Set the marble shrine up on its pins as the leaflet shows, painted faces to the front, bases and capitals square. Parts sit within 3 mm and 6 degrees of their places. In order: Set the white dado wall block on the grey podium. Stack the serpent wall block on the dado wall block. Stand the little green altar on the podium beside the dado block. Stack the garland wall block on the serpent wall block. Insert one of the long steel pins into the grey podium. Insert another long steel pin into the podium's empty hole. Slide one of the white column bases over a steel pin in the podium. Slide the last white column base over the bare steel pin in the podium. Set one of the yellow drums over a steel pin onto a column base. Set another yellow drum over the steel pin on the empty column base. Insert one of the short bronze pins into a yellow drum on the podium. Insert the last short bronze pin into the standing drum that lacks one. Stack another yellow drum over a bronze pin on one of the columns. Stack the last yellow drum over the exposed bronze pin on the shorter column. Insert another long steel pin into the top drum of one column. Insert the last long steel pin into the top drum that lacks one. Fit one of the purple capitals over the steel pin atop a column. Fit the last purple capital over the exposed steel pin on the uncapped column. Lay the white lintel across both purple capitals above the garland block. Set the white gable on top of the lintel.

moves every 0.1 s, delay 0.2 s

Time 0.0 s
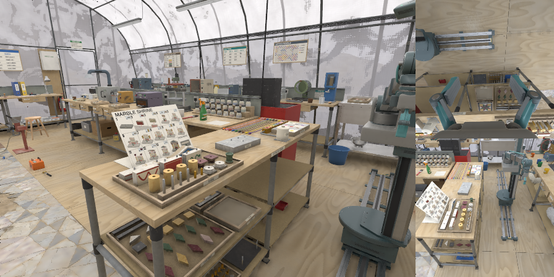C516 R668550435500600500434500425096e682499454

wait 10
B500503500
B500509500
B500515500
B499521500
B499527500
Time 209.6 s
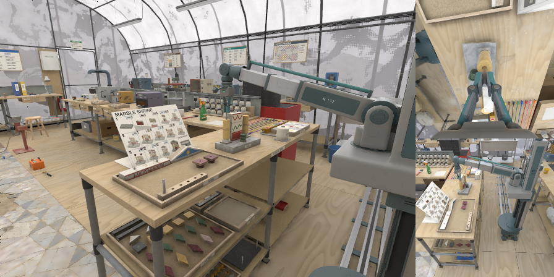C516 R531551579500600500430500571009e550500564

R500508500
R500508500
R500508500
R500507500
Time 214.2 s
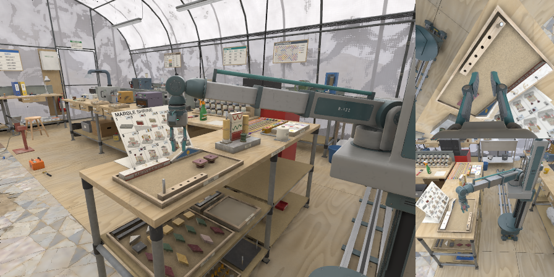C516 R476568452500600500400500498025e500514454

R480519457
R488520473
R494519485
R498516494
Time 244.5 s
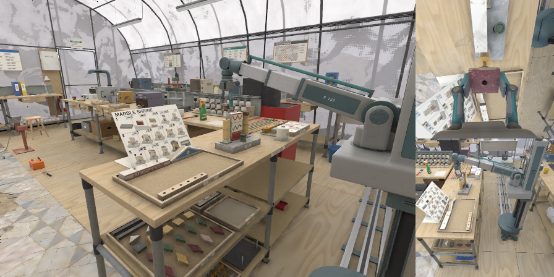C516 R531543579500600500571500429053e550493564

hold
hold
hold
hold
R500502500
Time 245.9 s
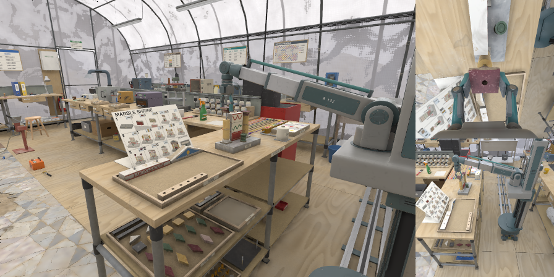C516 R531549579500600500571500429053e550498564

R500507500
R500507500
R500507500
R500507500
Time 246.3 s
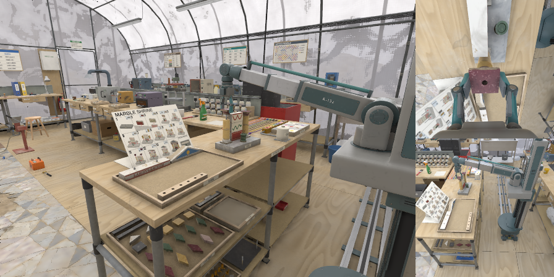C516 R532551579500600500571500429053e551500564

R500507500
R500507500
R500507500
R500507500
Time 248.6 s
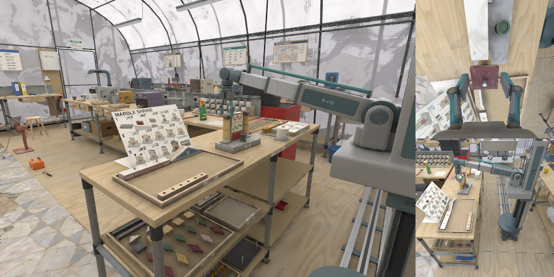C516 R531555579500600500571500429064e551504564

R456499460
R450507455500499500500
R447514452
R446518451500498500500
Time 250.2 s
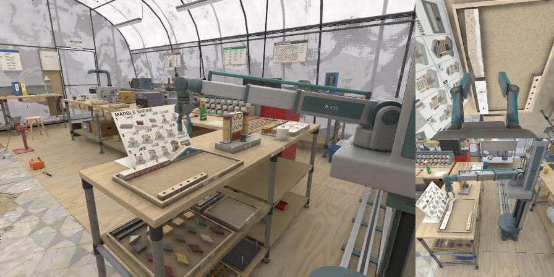C516 R473569525500600500574500433056e496515518

R447521451
R447522452
R447524453500499501500
R449524454
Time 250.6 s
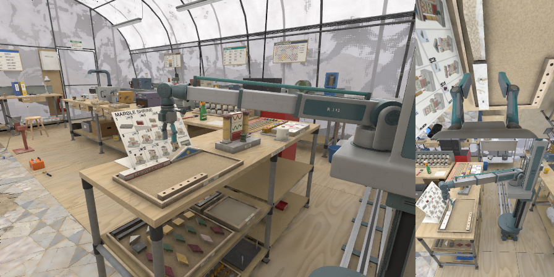C516 R456576509501600500576500435056e480521504

R456524460500499501500
R465523468
R477521479
R487518489
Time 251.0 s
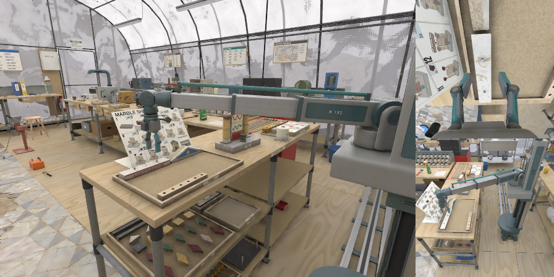C516 R440583494500600501576500435056e465527491

R495516495
R498513498
R500508499
hold
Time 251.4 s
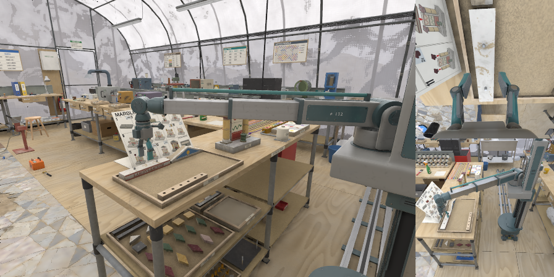C516 R434589489500600501576501436056e459533486

hold
hold
R500506500
R500513500
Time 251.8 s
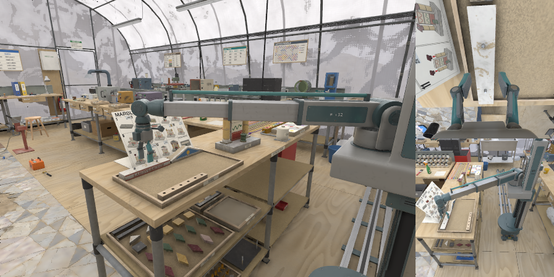C516 R434591489500600500577501436056e459535486

R500523500
R500529500
R500528500
R500522500
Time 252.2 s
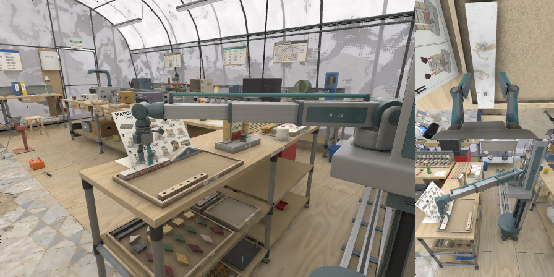C516 R434596489500600500577501436056e459538486

R500512500
R500506500
hold
R500501500500500499481
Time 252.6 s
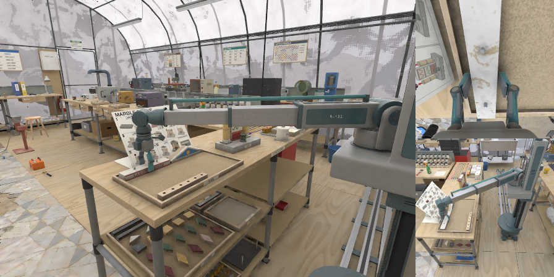C516 R434602489500600500577501436056e459545486

hold
hold
hold
hold
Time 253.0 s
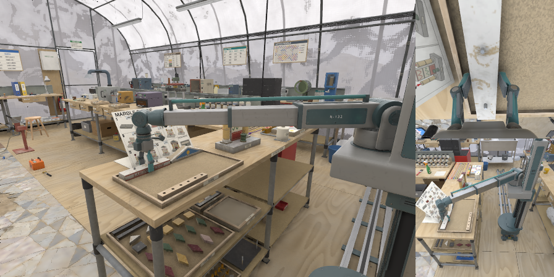C516 R434603489500600500577500436054e459545486

hold
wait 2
R500493500
R501483500
R502466501
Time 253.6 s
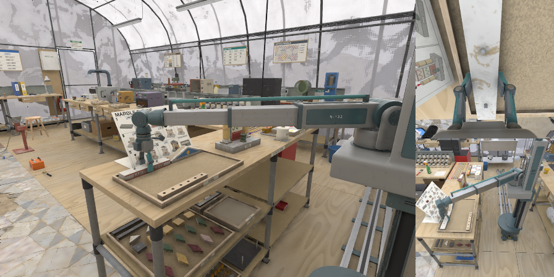C516 R434603489500600500577500436048e459545486

R504449503
R510435508
R516430514
R524432522500501500500
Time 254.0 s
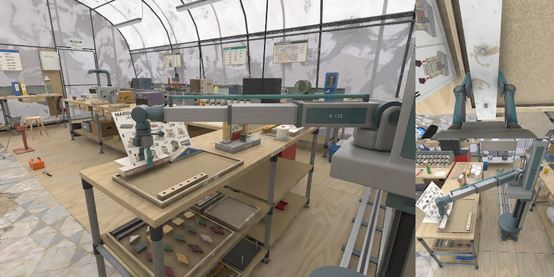C516 R434596489501600500577500436048e459538486

R531437529
R539446535
R544454540501502500500
R549463543
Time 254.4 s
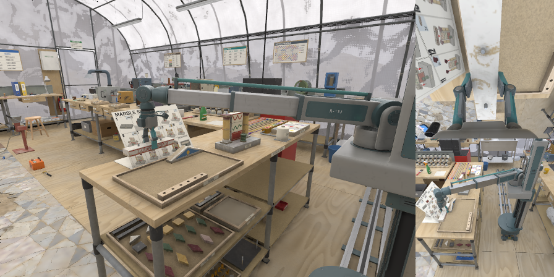C516 R440575495500600500576500435048e465520492

R552470547
R553475548501501499500
R554478549
R554479549501502499500
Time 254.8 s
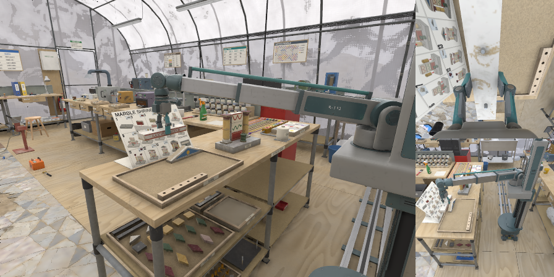C516 R457562510500600501575500434048e483508506

R555480549
R555479549
R555480549500502499500
R554480549
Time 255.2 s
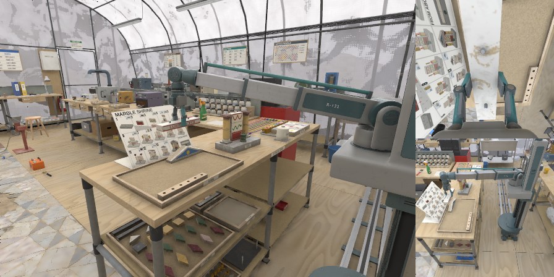C516 R472557524501600502574500433048e495504516

R554480549501502499500
R554480549
R555480549
R555480549501501499500
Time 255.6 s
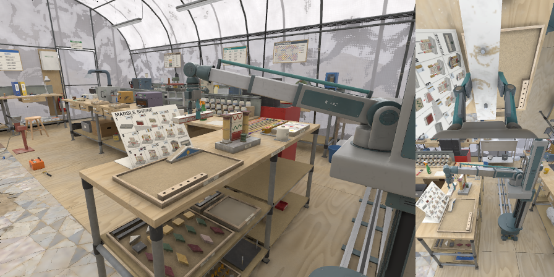C516 R489551540502600501573500432048e510499530

R555479549501502499500
R554480549
R554480549
R554480549501501499500
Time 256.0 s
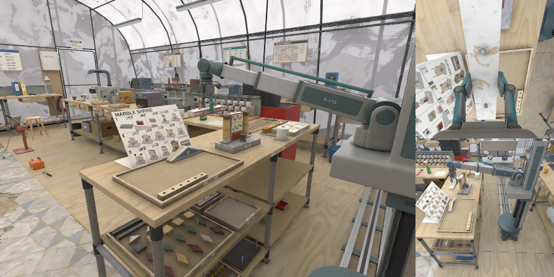C516 R506546556502600503572500431048e526495543

R555480549501502499500
R555481549
R555483549
R555487548
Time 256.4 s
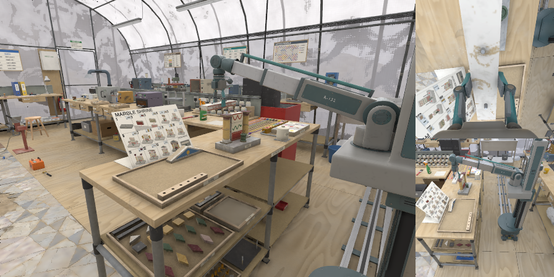C516 R523540572503600503571500430048e541490556

R553493547
R544502539
R533511530
R519516517
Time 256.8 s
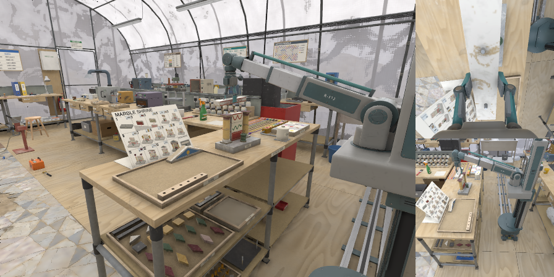C516 R540536588503600503571500429048e556487570

R509517508
R503513502
R501509500
R501505500
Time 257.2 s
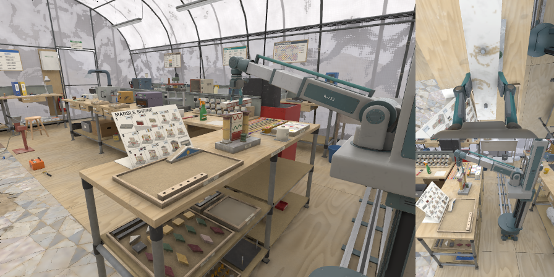C516 R548541595504600503570500429048e563492576

hold
hold
hold
hold
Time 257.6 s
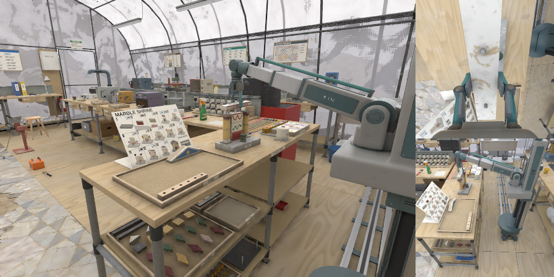C516 R548545596504600503570500429048e563494576

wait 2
R500499499
R500502499
R500504499
R500505500
R500504500
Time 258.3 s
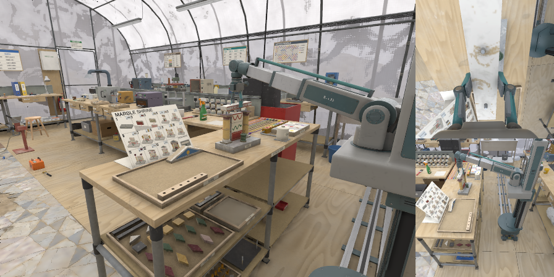C516 R548545595504600503570500429048e563495576

R501504500
R501504500
R501504500
R500505500500501501500
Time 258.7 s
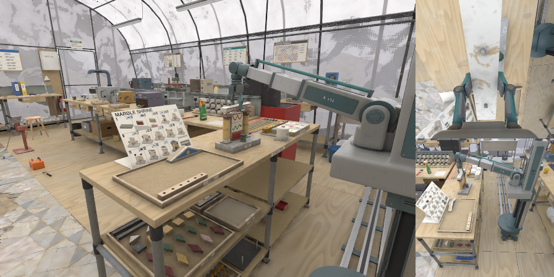C516 R548548596504600503570500429048e563497576

R501505500499501502500
R501505500498500503500
R502504500497500503500
R501503499
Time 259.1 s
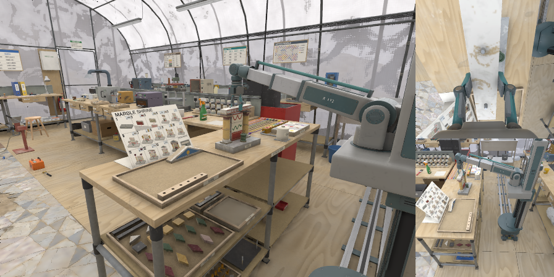C516 R548550596502600503570500429048e564499576

R501504499499500501510
R500502499
hold
hold
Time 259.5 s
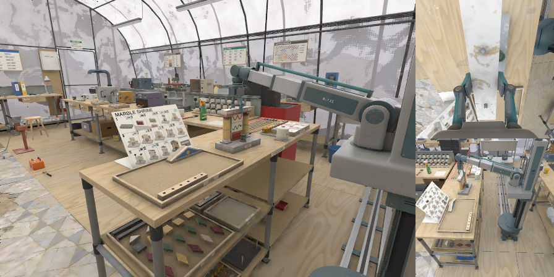C516 R549552596500600501570500429050e565501578

hold
R500501500
hold
hold
hold
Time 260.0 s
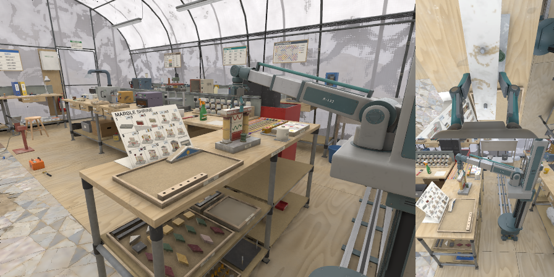C516 R549552595500600501570500429058e565501578

R500498500
R500492500
R500483500
R499472499
R495465496
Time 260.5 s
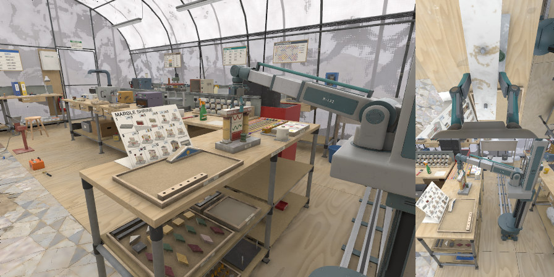C516 R549551596500600501570500429058e565500578

R485466488
R474471480500499500496
R461483470
R452495463500498500500
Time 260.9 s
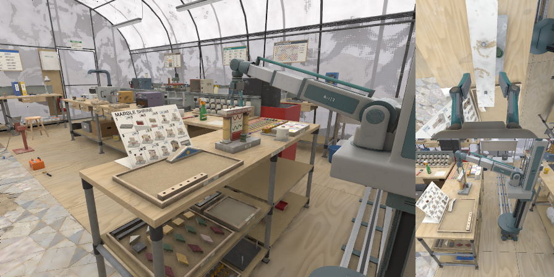C516 R547542594500600501570501429058e564492577

R446507458
R444515456499498500500
R444520456499498500500
R445522457499498500500
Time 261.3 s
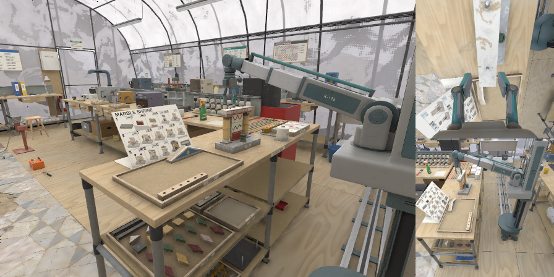C516 R534539584500600501571500430054e552489568

R445524457500498500500
R445524457500498501500
R445524457500497501500
R445524457
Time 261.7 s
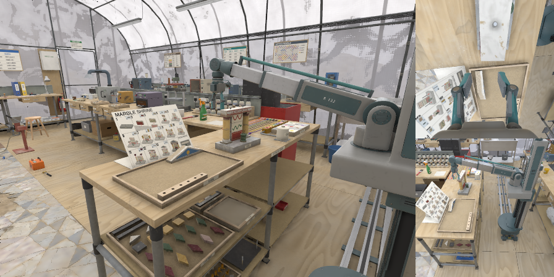C516 R514547568501600501573500432054e532497553

R445525457499498500500
R445526457499498500500
R447530458500498500500
R449533460500498501500
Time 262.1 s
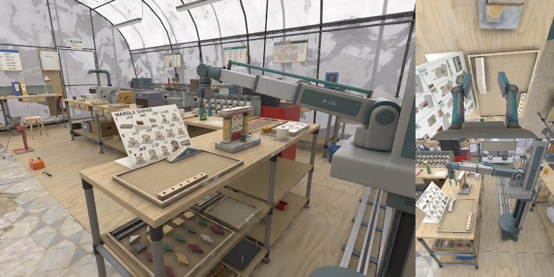C516 R499553556500600501574500433054e520502545

R453540463500498501500
R458545468
R469546476
R480542484
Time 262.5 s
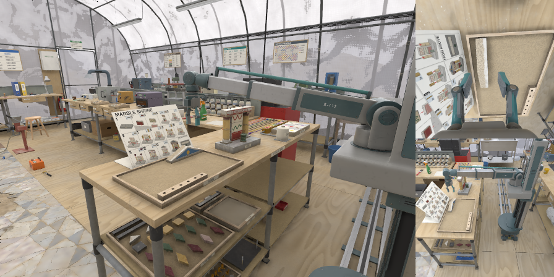C516 R482564543500600500576500435054e505510534

R490534492
R496525496
R498518498500499500500
R499513499
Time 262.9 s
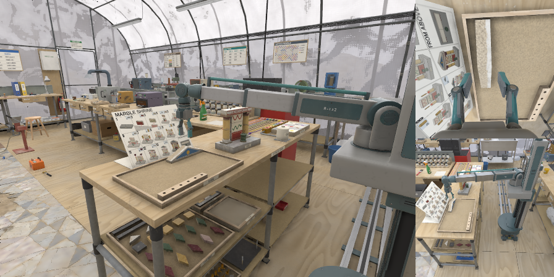C516 R474578537500600500576500435054e497524528

R500508500
hold
hold
hold
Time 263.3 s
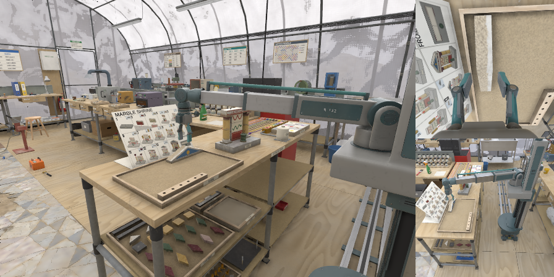C516 R474582536500600500577500436054e497527528

hold
R500508500
R500516500
R500528500
R500535500
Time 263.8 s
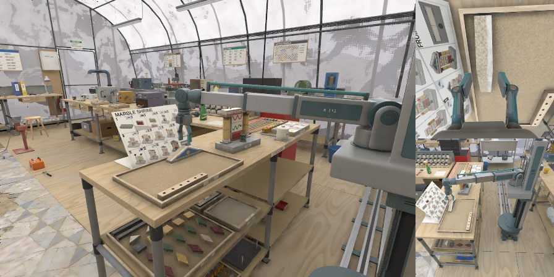C516 R474583536500600500577500436054e497527528

R500534500
R500527500
R500516500
hold
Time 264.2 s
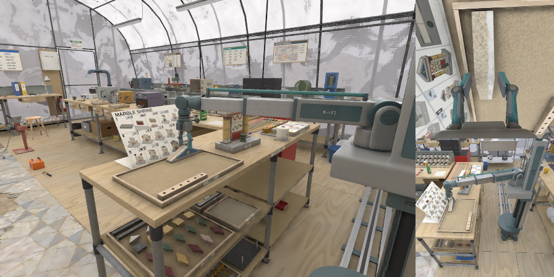C516 R474594536500600500577500436054e497538528

hold
R500501500500500500475
hold
hold
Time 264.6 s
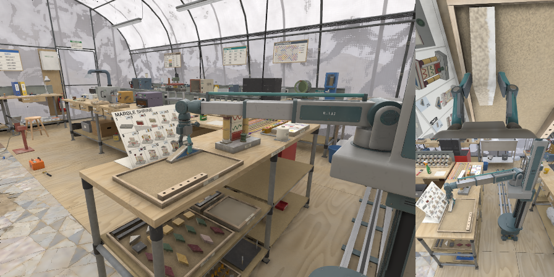C516 R474597536500600500577500436054e497540528

hold
hold
hold
hold
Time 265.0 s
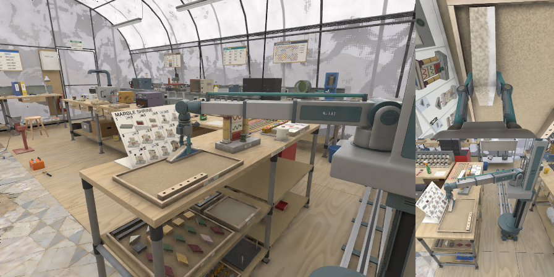C516 R474597536500600500577500436040e497540528

hold
R501492500
R502483502
R507468509
R513455518
R521446530500501501500
